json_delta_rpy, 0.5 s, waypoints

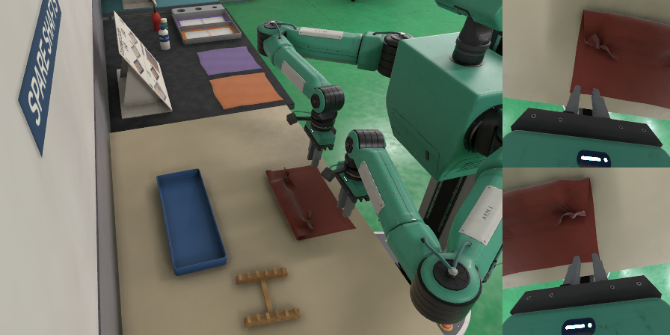R 387 -110 49, 10 0 -99, -1 -100 0, 23. L 388 105 50, 10 0 -99, 0 -100 0, 23. Base. Camera 845 779 847, -22 -73 -65, -96 28 0

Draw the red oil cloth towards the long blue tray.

{"right": {"position": {"x": -16.6, "y": -2.2, "z": -28.0}, "rotation": {"roll": 0.1, "pitch": 5.3, "yaw": 0.0}}, "left": {"position": {"x": -16.8, "y": 2.3, "z": -26.6}, "rotation": {"roll": 0.3, "pitch": 5.3, "yaw": 0.0}}}
